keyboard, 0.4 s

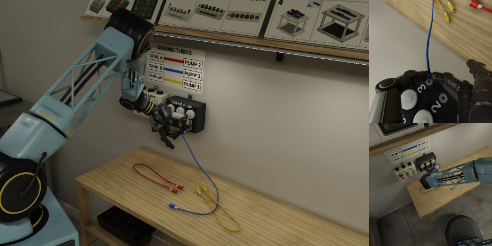R 26 580 1360, 81 57 12, -57 72 40, 6, tips 0 -18 159, 30 94 176, 0 11 162, -30 95 177. Base. Camera 1632, 2 37 93, 100 -5 0

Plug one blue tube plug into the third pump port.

> d6 r2 w12 q1 j1 x6
